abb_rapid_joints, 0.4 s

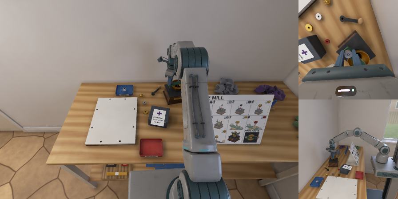R joints 2 55 -2 65 2 59 115, 715 -30 159, 0 0 -100, 88 -48 0, 23. Torso joints 591. Base. Head -3 49. Camera 2 146 800, 66 -3 -75, -5 -100 0
MoveAbsJ [1.5,55.2,-2.3,65.2,2.5,59.4,114.6], vmax, fine, tool0;
g_MoveTo 23.0;
Set_torso [590.9];
Set_base [0.0,0.0,0.0];
Set_head [-2.9,48.7];

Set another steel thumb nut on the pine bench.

MoveAbsJ [5.5,55.4,5.5,64.9,-4.9,59.9,80.9], vmax, fine, tool0;
g_MoveTo 0.0;
